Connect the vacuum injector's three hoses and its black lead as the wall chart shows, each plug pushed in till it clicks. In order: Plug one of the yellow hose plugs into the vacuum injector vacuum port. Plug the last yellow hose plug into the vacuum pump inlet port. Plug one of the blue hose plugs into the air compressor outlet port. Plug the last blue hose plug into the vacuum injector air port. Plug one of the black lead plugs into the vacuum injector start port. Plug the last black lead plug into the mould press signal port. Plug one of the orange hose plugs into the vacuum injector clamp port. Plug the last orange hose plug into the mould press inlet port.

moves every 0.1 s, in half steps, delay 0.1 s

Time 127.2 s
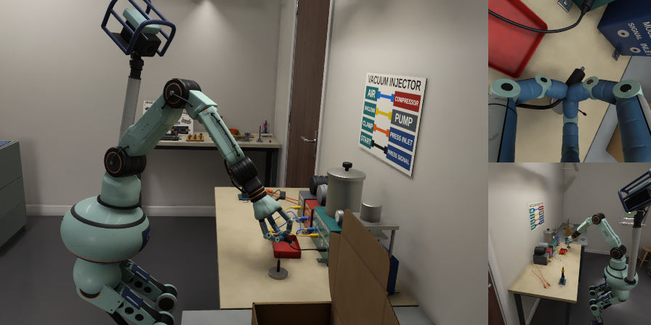C514 R539633535556580479512467406001t500489633i505502630m492506633e448526590

R572528432502466490500t500512491i488494490m516490486
R566540440502468488500t500513491m516489485
R555540452502472488500t500513490i487493489m517489484
R543536463500478488500t500514490m518488484
R531530473500486490500i486492488m518488483
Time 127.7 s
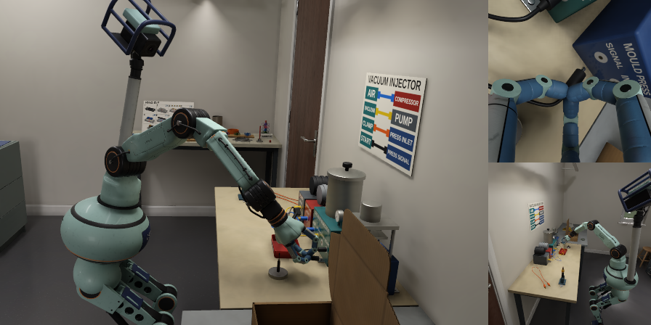C514 R558642519566575500537467413001t500490633i505502630m492506633e459552570

R522520483500494492500t500515489i485492487m519487482
R512510492t500515488i484491486m520487481
Rt500516487i484491485m520486480
Ri483491484m521486479
Rt500517486m522486478
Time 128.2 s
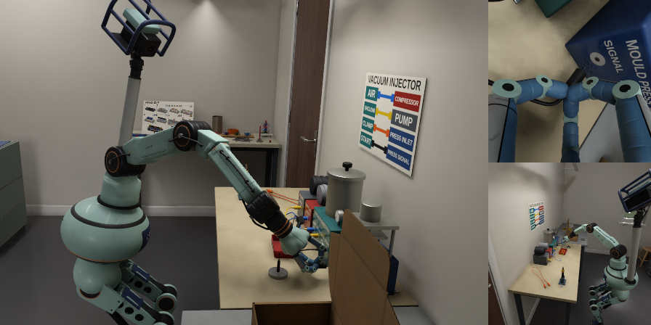C514 R561645517568573502538466414001t500490633i504502630m492506634e460557567

Ri482490483m522485477
R504498500500500496500
R506498500500500492500
R506500500500502492500
R508498498502502492500
R508498500502500492500
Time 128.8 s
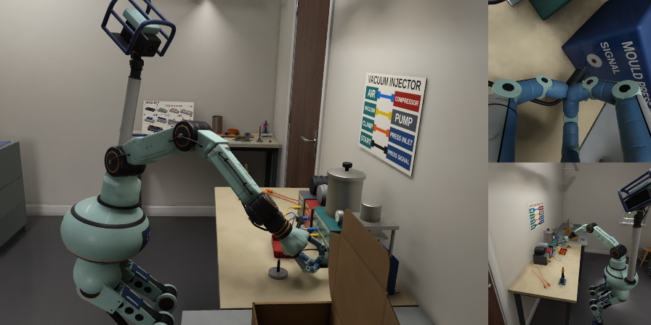C514 R562645517572570501536464414001t500490633i504502630m492506634e460558567

R508498500500500494500
R508498500
R510500502
R510500502
R510500500
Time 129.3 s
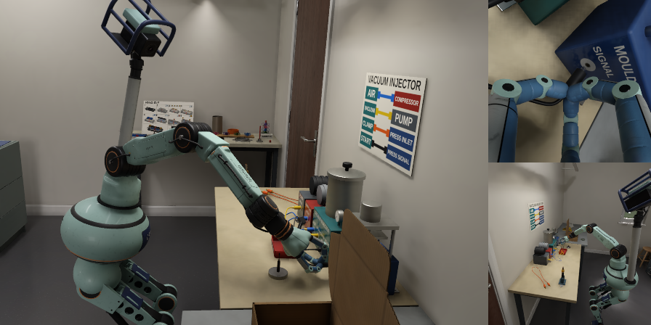C514 R565644517574567501534463414000t500490633i504502630m492506634e461559567

R510500500
R510498500
R510498502
R512498502t500520483i480489479m525484473
R516498502t500522481i478487476m527483469
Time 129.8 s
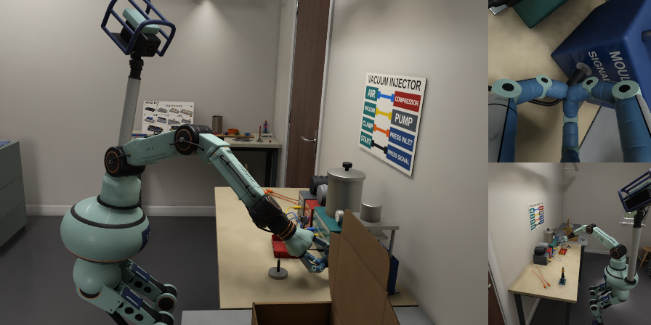C514 R566644517574567501535463414000t500490633i504502630m492506634e461561567

R516498502t500524479i476486472m529482465
R518498501
R518498501
R514498502
hold
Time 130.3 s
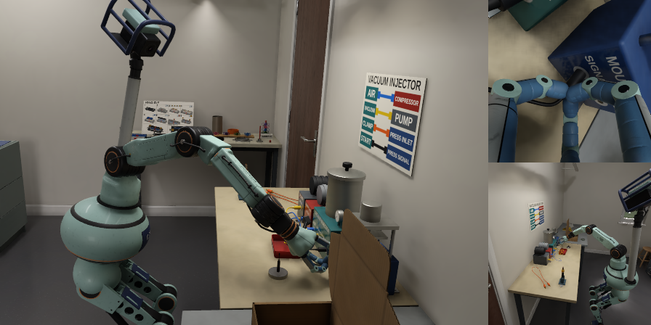C514 R568644517574567501535464414000t500490633i504502630m492506634e462562567

hold
R506500502t500522480i478488475m527483467
R498500500t500512489i489494488m517489482
Rt500498497i504503499m501498495
R498500500t500492500i512507503m493503499
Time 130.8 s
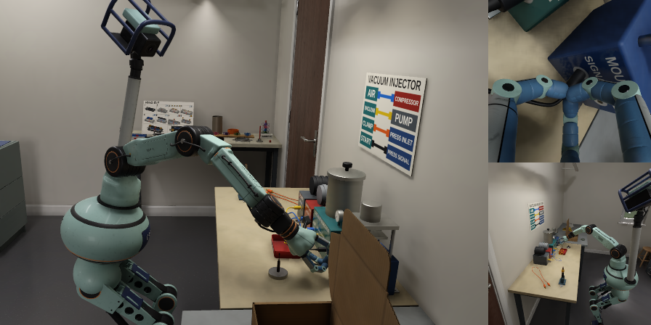C514 R568644517574567501535463414000t500490633i504502630m492506634e462561567

Rt500491500m492503499
R494496500m492503501
R482480499t500498500m496502500
R470462503500498500500m499501500
R459452521500488500500
